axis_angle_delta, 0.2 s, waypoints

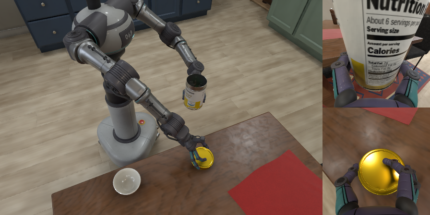R 540 -290 27, 71 0 -71, 0 -100 -1, 58, tips 0 -35 97, 8 16 95, -8 52 94. L 433 -76 67, 25 -97 -7, -97 -25 -1, 70, tips 0 40 96, 8 -42 97, -8 -41 97. Camera 560 -713 743, -26 60 -75, 93 38 -2

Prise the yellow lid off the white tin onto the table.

right position: 0.0 -0.1 -0.4; gripper: 4.3; thumb: 0.0 4.1 -1.4; index: 0.0 0.1 0.1; middle: 0.0 -6.4 -1.2
left position: 0.1 0.0 0.0; gripper: 5.5; thumb: 0.0 -4.5 -1.3; index: 0.0 4.0 -0.6; middle: 0.0 4.3 -0.7
